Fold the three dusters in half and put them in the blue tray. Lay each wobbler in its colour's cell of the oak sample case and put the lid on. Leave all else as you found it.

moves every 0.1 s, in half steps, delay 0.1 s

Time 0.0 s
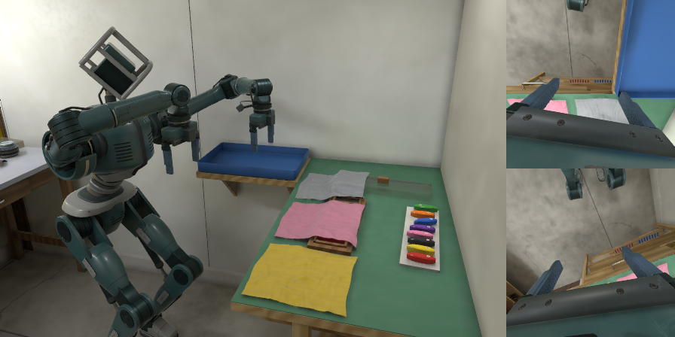C521 R446611545500600500551500586110e386568501 L507621621500600500552500586110e477578688

hold
R500502500500504500500 L498502494500498500500
R499504498500512500495 L495502487500496500495
R496508495502522499500 L492504478500494500500
R496512495504530499492 L490508467500492500497
R496514495504536500500 L489510464500490500500
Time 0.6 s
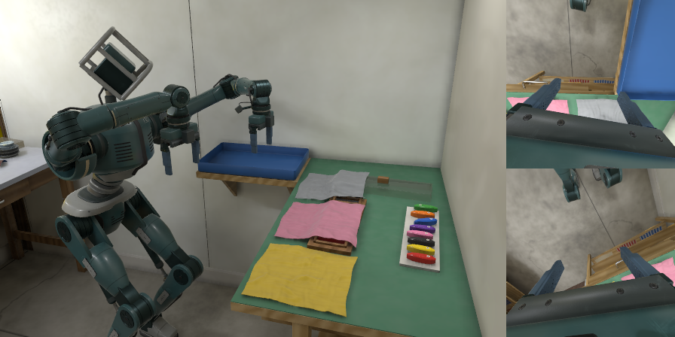C521 R445613545501600501563499577101e385569500 L506622616500600500548500588102e478577685

R496514495503536501497 L486508463500488500496
R496514495503536501500 L486508463500488500500
R496512495502536499497 L488508462500490500497
R495514493504536500500e485496495 L488510462500490500500
R495514493504536500496 L486510463500490500497
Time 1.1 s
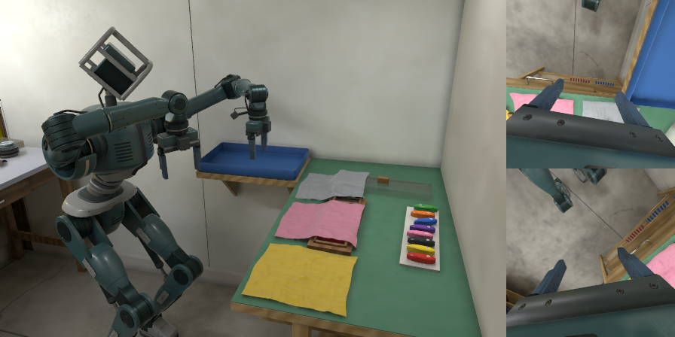C521 R445616544501600503584498555095e383569498 L503624607500600500539500592095e479576679

R496514495502536499500 L486508463500490500500
R496514495502536499497 L488508462500490500496e502490471
R496512495503536501500 L489508464500488500500e501490470
R496512495504536500497 L489508464500488500497e502494471
R496514495504536499500 L486508463498490501500e503496469
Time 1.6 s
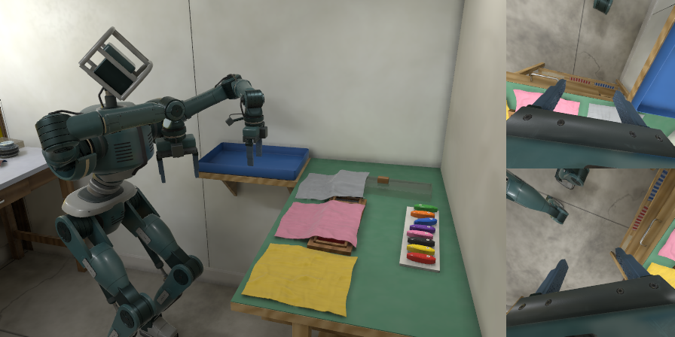C521 R443620542503600506598496520085e379569497 L499627596500600500529500596085e481574669

R495514493502536499496 L486508463500490500497
R497514493503536501500 L488510462500490500500
R498514494504534500497 L488510462500490500496
R496514495504534499500 L488508462500488500500
R496512495502536499497 L486508463500488500497
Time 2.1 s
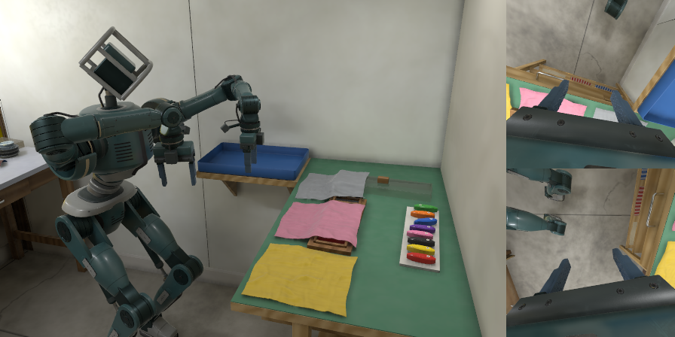C521 R443623540505600508599496490078e376570495 L496629587500600500520500598078e481574661

R498512494503536501500 L486508463500490500500
R496514495503536501496e489496498 L489508464497490499497
R495514493502536499500e487494499 L488508462497490499500
R495514493502536499497e489496498 L486508463500490500496
R497514493504536500500e490500497 L486508463500490500500
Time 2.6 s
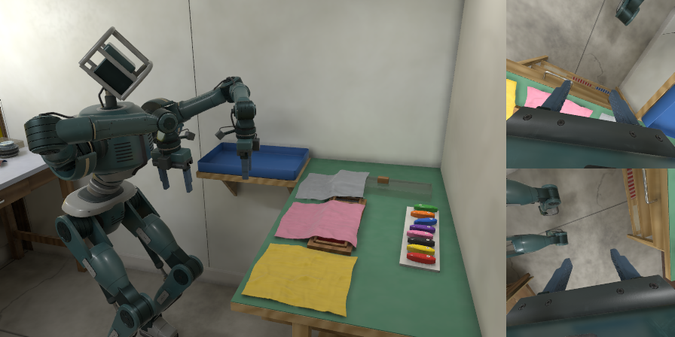C521 R441627538508599507589496454068e373569494 L492631576500600500509500600068e481574650

R496514495504536500497 L488510462500488500497
R496512495504536499500 L489510464500488500500
R495514493502536499496 L486508463500490500497
R497514493503536501500 L486508463500490500500
R498512494503534501497 L488508462500490500496e489498464
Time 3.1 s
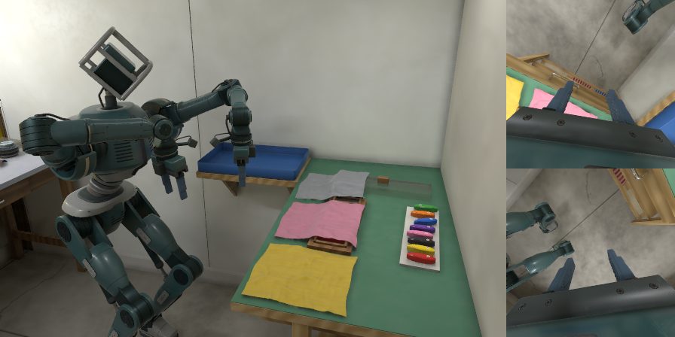C521 R441631537511599508568498427061e370569493 L488634566500600500499500600062e479575640

R496514495502534499500 L488510462500490500500
R495514493504536499497 L488508462500490500497
R497512493504536500500e492494501 L487510464500488500500
R497514493503536501496 L487508464499488498497
R496514495502536499500 L488508462499490498500
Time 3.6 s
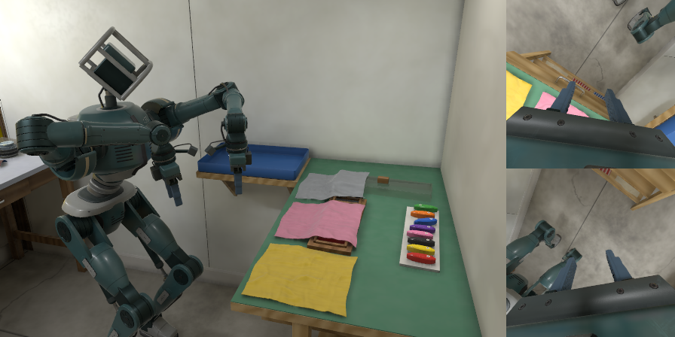C521 R440635535513599506540501408051e368569493 L485636556500600501489499599052e476576629

R496514495504536499500 L488508462498490501500
R497512493503532501500 L487508466498490501500
R498508494503524501500 L491506476500492500500
R499504498502514499500 L496502484
L500502494500500500497
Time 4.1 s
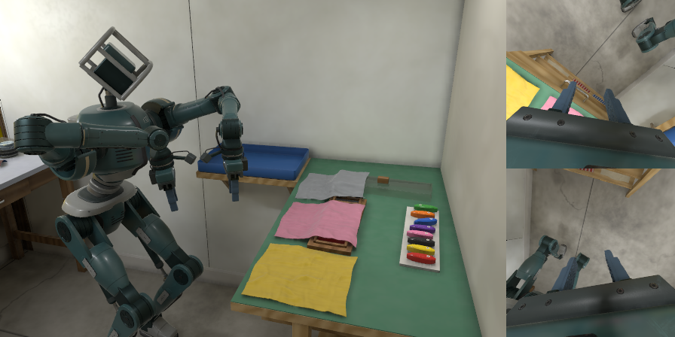C521 R439638533515599506516503401051e367569493 L482638548500600500481500598052e473578622

L500500500500500500497
hold
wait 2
B500500501
B503499506
B509498515
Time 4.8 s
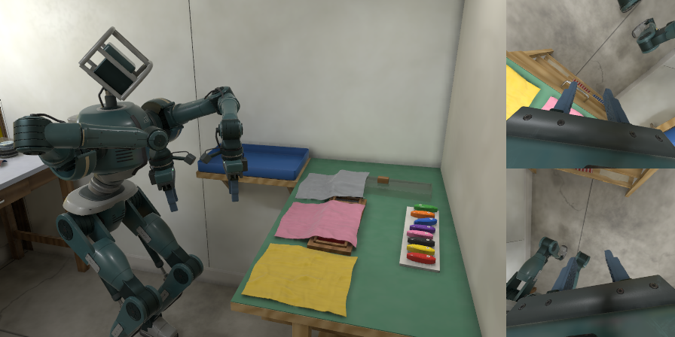C521 R439638534515599505516503401051e368569492 L482638548500600500481500598049e473578622

B515496526
B520495536
B525494545
B530494554
B534493562
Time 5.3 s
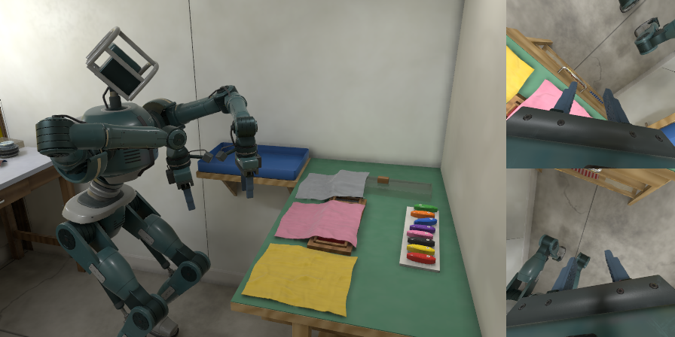C521 R454637535514599507526503403051e386569487 L495637554500600500471500596049e478578627

B537493568
B540492573
B543492577
B544491580
B545491580
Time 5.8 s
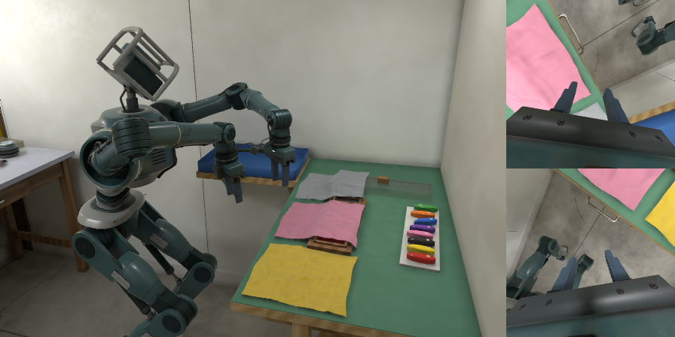C521 R492638548512599511552503415051e447569484 L526638578500600500445500583049e490578645

R498500501 B545491580
B544492579
B542492576
B539493571
B536493566
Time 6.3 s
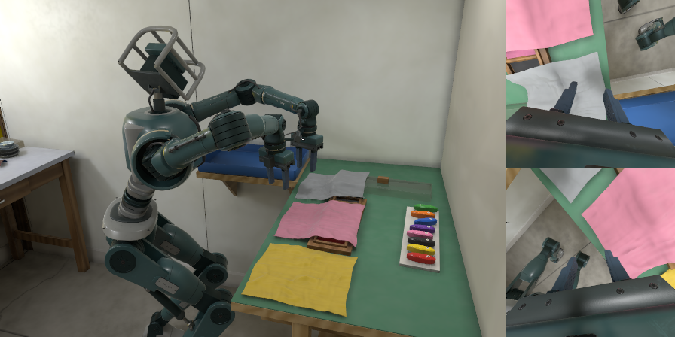C521 R522638570508599513573503432051e491569493 L547638608499600500425500566049e495578660

B532493559
B528494552
B523495543
B518496533
B513497523
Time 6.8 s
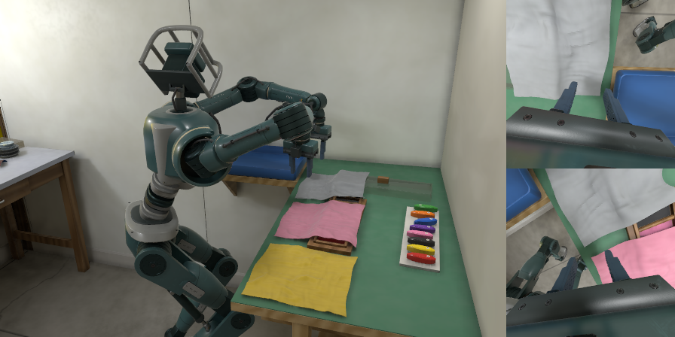C521 R541638592505599515586503449051e527569511 L558638635499600500412500548049e495578675

B507498513
hold
hold
hold
hold
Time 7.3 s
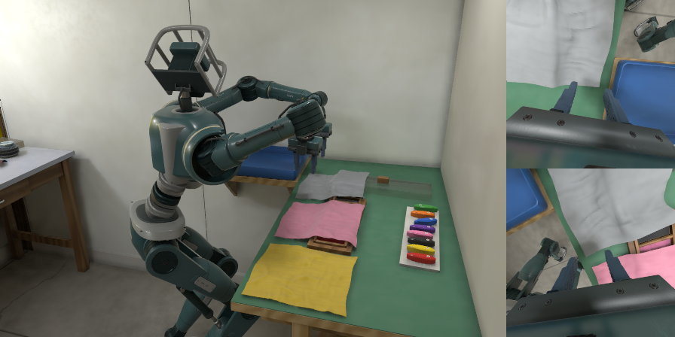C521 R545638597505599515588503453051e534569515 L559638640500600500410500544049e495578678

R500510500 L500510500
R499522498 L501522497
R501536497500498500500 L501536497500498500500
R503544497 L503544497
R503548497 L504548499
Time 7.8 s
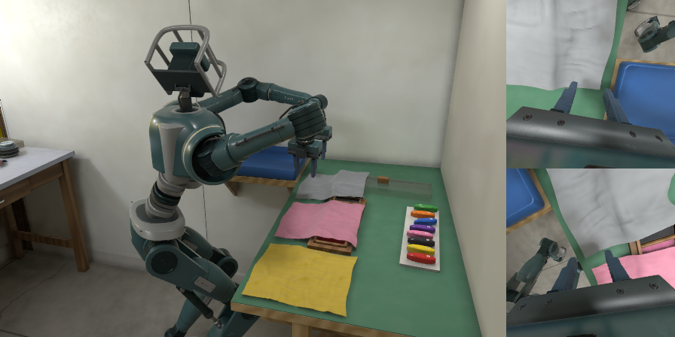C521 R545642597505599515588503453051e535570515 L560642640500600500410500544049e496580678

R502546499500498500500 L503548497499498498500
R502548499 L501548497
R499546498 L500546500
R499538498e507508506 L500538500
R500526500 L499528498
